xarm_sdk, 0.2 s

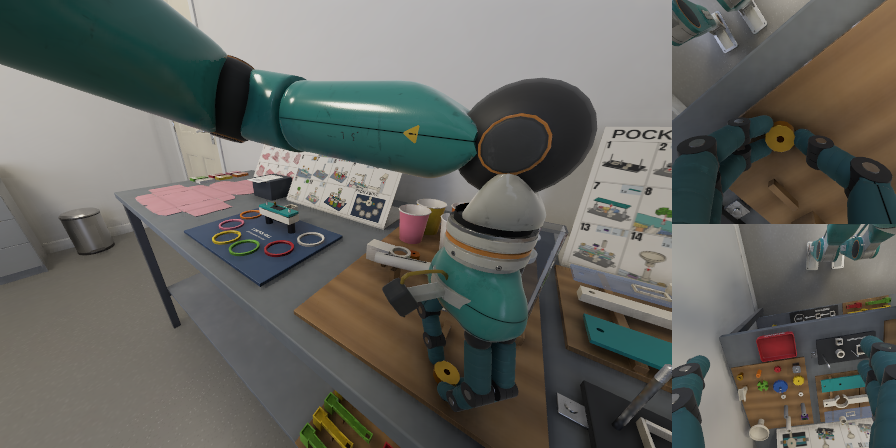R 284 -332 370, 0 0 -100, 0 100 0, 126, tips 0 -75 146, 12 74 147, -12 74 147. L 372 97 25, 1 0 -100, 55 84 0, 17, tips 0 16 145, 12 -17 146, -12 -18 147. Base. Head 46 24. Camera 172 66 270, 64 66 -41, 72 -70 0
right.set_servo_cartesian([284.5, -331.9, 370.1, -179.8, -0.1, -179.9])
right.set_gripper_position(850)
right.move_thumb(0.0, -74.9, 145.6)
right.move_index(11.5, 73.7, 146.7)
right.move_middle(-11.5, 73.7, 146.7)
left.set_servo_cartesian([371.7, 97.3, 24.8, 179.8, 0.3, 146.9])
left.set_gripper_position(113)
left.move_thumb(0.0, 16.4, 145.0)
left.move_index(11.5, -17.4, 146.4)
left.move_middle(-11.5, -17.5, 146.7)
base.move(0.0, 0.0, 0.0)
head.move(45.8, 24.0)

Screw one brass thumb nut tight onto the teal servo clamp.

right.set_servo_cartesian([284.6, -331.8, 370.1, -179.8, -0.1, -180.0])
right.move_index(11.5, 73.6, 146.8)
right.move_middle(-11.5, 73.6, 146.8)
left.set_servo_cartesian([371.9, 97.6, 24.1, 179.8, 0.3, 146.9])
left.set_gripper_position(14)
left.move_thumb(0.0, 6.4, 140.9)
left.move_index(11.5, -10.0, 143.9)
left.move_middle(-11.5, -7.6, 143.7)
base.move(-0.2, -0.1, 0.0)
